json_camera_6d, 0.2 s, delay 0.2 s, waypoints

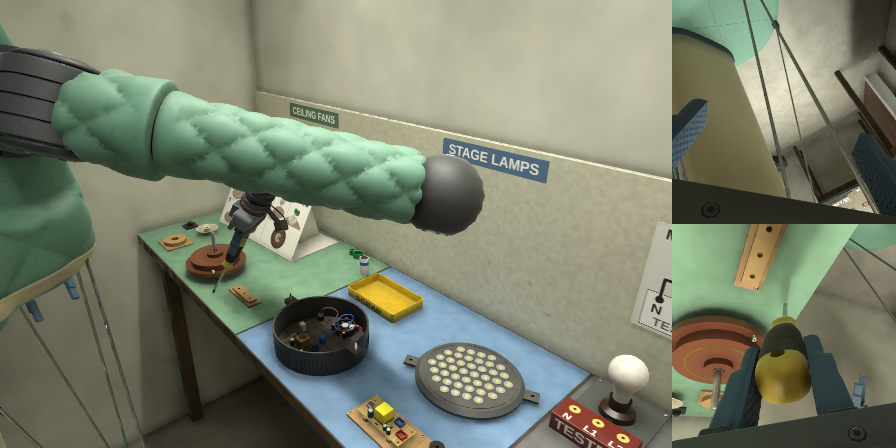R -244 55 1179, -42 76 49, -29 40 -87, 31. L -729 214 1248, 50 86 -13, 85 -51 -13, 110. Base. Camera 679, -2 -91 -41
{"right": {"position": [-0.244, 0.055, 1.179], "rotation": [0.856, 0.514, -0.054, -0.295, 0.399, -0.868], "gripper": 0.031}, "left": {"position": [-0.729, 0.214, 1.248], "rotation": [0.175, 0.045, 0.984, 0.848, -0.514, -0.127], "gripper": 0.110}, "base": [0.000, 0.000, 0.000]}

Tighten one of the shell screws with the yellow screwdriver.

{"right": {"position": [-0.246, 0.032, 1.170], "rotation": [0.852, 0.521, -0.050, -0.292, 0.393, -0.872], "gripper": 0.022}, "left": {"position": [-0.729, 0.214, 1.248], "rotation": [0.176, 0.046, 0.983, 0.847, -0.516, -0.127], "gripper": 0.110}, "base": [0.000, 0.000, 0.000]}
